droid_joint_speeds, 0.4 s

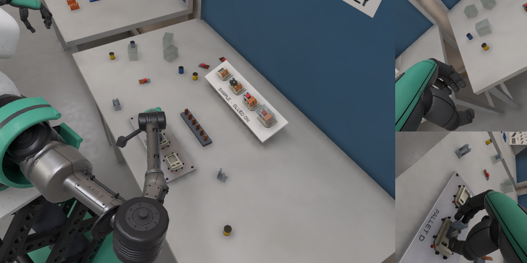R joints 108 91 -117 139 78 -39 -29, 374 -209 47, 28 -10 -95, 33 94 -1, 31, tips 15 24 124, 24 70 126, 7 70 125, -10 40 66, -21 39 59. L joints 73 116 -60 126 105 -53 -4, 376 412 186, 1 0 -100, -97 26 -1, 39, tips 15 -20 124, 21 -74 125, 4 -74 125, -12 -75 122, -28 -77 109. Torso joints 256. Base. Camera -35 -720 846, 49 40 -77, 65 -76 2

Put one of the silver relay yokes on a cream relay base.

[-0.03, 0.06, -0.01, 0.07, -0.20, 0.05, 0.08, 0.68, 0.000, 0.000, 0.000, 0.000, 0.000, 0.000, 0.000, 0.000, 0.000, 0.000, 0.000, 0.000, 0.000, 0.000, 0.000, 0.00, 0.00, 0.00, 0.00, 0.00, 0.00, 0.00, 0.59, 0.000, 0.000, 0.000, 0.000, 0.000, 0.000, 0.000, 0.000, 0.000, 0.000, 0.000, 0.000, 0.000, 0.000, 0.000, 0.000, 0.000, 0.000, 0.000]
